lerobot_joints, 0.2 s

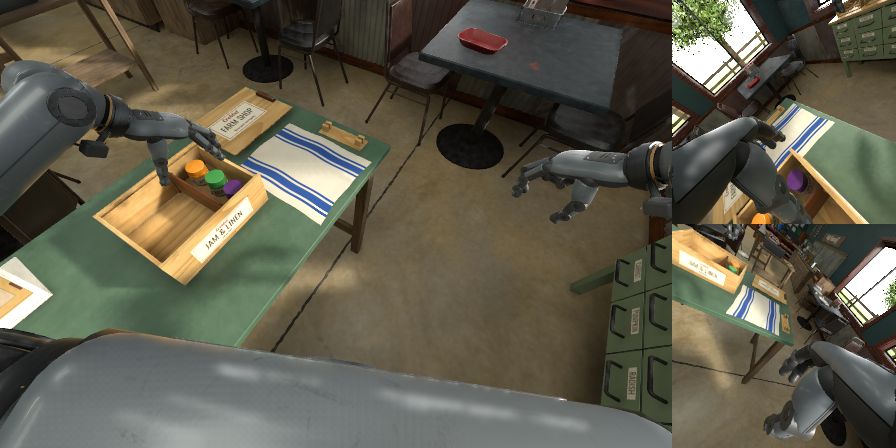R joints -9 72 14 128 85 -68 -10, 471 -328 260, -1 0 -100, 76 65 -1, 58, tips 17 9 124, 27 84 125, 6 85 125, -13 41 67. L joints -12 72 18 125 89 -68 -16, 470 361 261, 0 0 -100, -76 64 0, 96, tips 17 13 122, 29 -106 123, 6 -107 125, -18 -107 121. Torso joints 746. Base. Head 8 58. Camera 119 10 666, 52 7 -85, 14 -99 0
{"right_j1.pos": -9.0, "right_j2.pos": 71.8, "right_j3.pos": 13.7, "right_j4.pos": 128.2, "right_j5.pos": 85.1, "right_j6.pos": -68.4, "right_j7.pos": -10.3, "right_grip.pos": 61, "right_thumb_x.pos": 16.8, "right_thumb_y.pos": 9.5, "right_thumb_z.pos": 123.7, "right_index_x.pos": 27.0, "right_index_y.pos": 84.3, "right_index_z.pos": 124.6, "right_middle_x.pos": 5.6, "right_middle_y.pos": 84.6, "right_middle_z.pos": 124.9, "right_ring_x.pos": -13.1, "right_ring_y.pos": 40.6, "right_ring_z.pos": 67.3, "left_j1.pos": -12.3, "left_j2.pos": 72.3, "left_j3.pos": 18.0, "left_j4.pos": 124.7, "left_j5.pos": 88.9, "left_j6.pos": -68.4, "left_j7.pos": -15.6, "left_grip.pos": 100, "left_thumb_x.pos": 16.9, "left_thumb_y.pos": 12.7, "left_thumb_z.pos": 122.0, "left_index_x.pos": 29.1, "left_index_y.pos": -106.0, "left_index_z.pos": 123.5, "left_middle_x.pos": 5.6, "left_middle_y.pos": -106.9, "left_middle_z.pos": 124.6, "left_ring_x.pos": -18.0, "left_ring_y.pos": -107.0, "left_ring_z.pos": 121.0, "t1.pos": 745.5, "forward.pos": 0.0, "left.pos": 0.0, "turn_left.pos": 0.0, "pan.pos": 7.9, "tilt.pos": 58.0}

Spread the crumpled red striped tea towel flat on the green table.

{"right_j1.pos": -9.1, "right_j2.pos": 71.7, "right_j3.pos": 13.8, "right_j4.pos": 128.1, "right_j5.pos": 85.2, "right_j6.pos": -68.4, "right_j7.pos": -10.5, "right_grip.pos": 62, "right_thumb_x.pos": 16.9, "right_thumb_y.pos": 8.4, "right_thumb_z.pos": 123.6, "right_index_x.pos": 26.7, "right_index_y.pos": 84.6, "right_index_z.pos": 124.6, "right_middle_x.pos": 5.6, "right_middle_y.pos": 84.4, "right_middle_z.pos": 124.8, "right_ring_x.pos": -13.1, "right_ring_y.pos": 40.4, "right_ring_z.pos": 67.8, "left_j1.pos": -12.3, "left_j2.pos": 72.4, "left_j3.pos": 18.0, "left_j4.pos": 124.9, "left_j5.pos": 88.7, "left_j6.pos": -68.4, "left_j7.pos": -15.3, "left_grip.pos": 100, "left_thumb_x.pos": 16.9, "left_thumb_y.pos": 12.6, "left_thumb_z.pos": 122.0, "left_index_x.pos": 29.1, "left_index_y.pos": -106.0, "left_index_z.pos": 123.5, "left_middle_x.pos": 5.6, "left_middle_y.pos": -106.9, "left_middle_z.pos": 124.6, "left_ring_x.pos": -18.0, "left_ring_y.pos": -107.0, "left_ring_z.pos": 121.0, "t1.pos": 745.5, "forward.pos": -63.6, "left.pos": -1.9, "turn_left.pos": 3.6, "pan.pos": 7.9, "tilt.pos": 58.0}
